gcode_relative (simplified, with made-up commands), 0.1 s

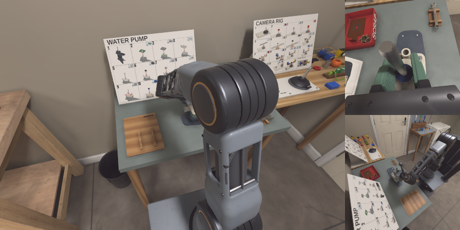R 476 -103 134, 13 -86 -50, -99 -15 1, 30. Base. Head -14 49. Camera 16 148 590, 64 -16 -75, -25 -97 0

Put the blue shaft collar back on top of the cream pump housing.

G91 G1 X0.0 Y-0.8 Z-1.6 A0.0 B0.0 C0.0 S1.5
